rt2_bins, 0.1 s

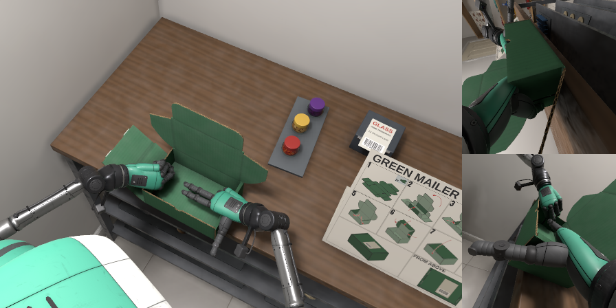R 470 32 9, 3 35 -94, 12 93 35, 96, tips 113 -8 64, 27 146 94, 4 156 99, -8 29 94, -18 31 87. L 521 211 42, 86 2 -50, -3 100 -1, 0, tips 12 -39 124, 25 -50 126, 7 -51 124, -10 -43 56, -22 -41 51. Base. Camera 39 -180 1124, 48 19 -85, 45 -89 5

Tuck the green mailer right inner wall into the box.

0 128 130 130 135 127 128 0 128 128 128 128 128 128 128 128 128 128 128 129 128 128 128 128 128 128 128 128 128 255 128 128 128 128 128 128 128 128 128 128 128 128 128 128 128 128 128 128
